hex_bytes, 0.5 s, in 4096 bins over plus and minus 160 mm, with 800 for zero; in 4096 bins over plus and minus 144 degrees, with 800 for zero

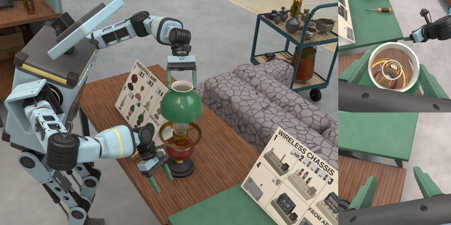R -6 1072 1006, 42 85 -31, -59 -1 -81, 70. L 64 814 1289, 5 69 -72, -100 1 -7, 87. Base. Camera 1257, 1 59 81, 100 -1 0

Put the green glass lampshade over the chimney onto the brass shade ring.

8008008008008008005DC552809A8B80080080054A800800800
